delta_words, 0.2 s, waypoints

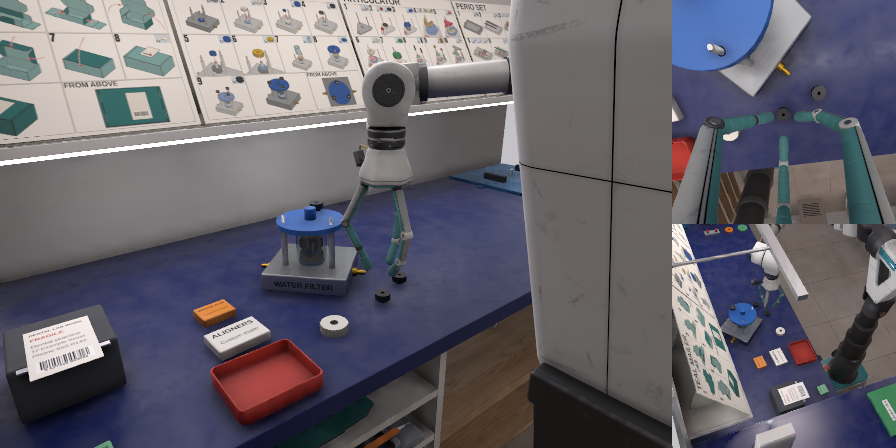R 76 337 712, 0 100 0, 100 0 -3, 38, tips 0 -25 199, 22 12 200, -23 12 200. Base. Camera 408, -1 35 94, 100 2 0

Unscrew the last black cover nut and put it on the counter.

R left 2 up 45 away 2 cw 28 open 1t500500500i500500500m500500500 B500500500
